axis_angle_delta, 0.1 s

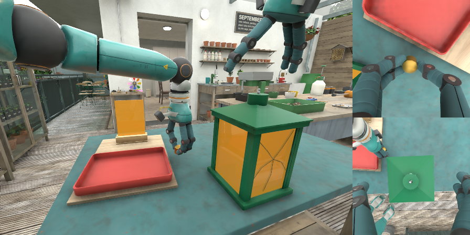R 585 49 292, 24 26 -94, 75 -66 1, 126, tips 0 -86 140, 12 85 139, -12 84 141. L 576 251 53, 0 1 -100, 40 92 1, 18, tips 0 18 145, 12 -17 146, -12 -18 146. Base. Head 29 16. Camera 190 45 278, 84 46 -28, 48 -88 0

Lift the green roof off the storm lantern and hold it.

right position: -0.2 0.0 -1.2; thumb: 0.0 1.4 0.6; index: 0.0 -1.0 0.7; middle: 0.0 -1.2 0.6
left position: 0.0 0.0 -0.8; gripper: 0.3; thumb: 0.0 -1.0 -0.4; index: 0.0 0.8 -0.3; middle: 0.0 0.7 -0.2
base: 0.0 0.0 0.0
